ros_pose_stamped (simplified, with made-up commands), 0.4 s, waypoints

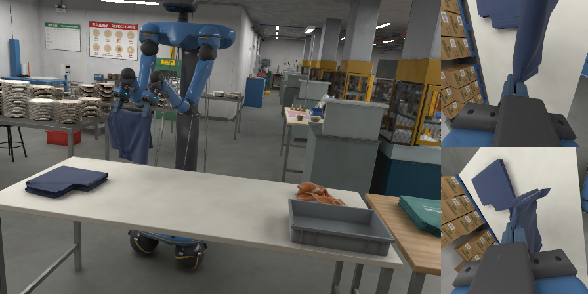R 564 -93 351, 44 0 -90, -90 -1 -44, 7. L 564 96 351, 44 0 -90, -90 0 -44, 8. Base. Camera 2112 1158 687, -90 -36 -25, -39 92 8
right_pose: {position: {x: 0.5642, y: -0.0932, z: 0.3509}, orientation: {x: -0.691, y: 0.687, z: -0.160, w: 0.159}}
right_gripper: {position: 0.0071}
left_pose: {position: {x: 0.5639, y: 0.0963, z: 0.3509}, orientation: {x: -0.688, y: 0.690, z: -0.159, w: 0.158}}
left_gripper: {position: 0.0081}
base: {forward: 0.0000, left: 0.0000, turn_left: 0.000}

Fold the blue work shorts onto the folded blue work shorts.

right_pose: {position: {x: 0.5643, y: -0.0940, z: 0.3511}, orientation: {x: -0.691, y: 0.687, z: -0.160, w: 0.159}}
right_gripper: {position: 0.0063}
left_pose: {position: {x: 0.5640, y: 0.0957, z: 0.3513}, orientation: {x: -0.689, y: 0.690, z: -0.158, w: 0.159}}
left_gripper: {position: 0.0049}
base: {forward: -0.0093, left: -0.1028, turn_left: 0.153}
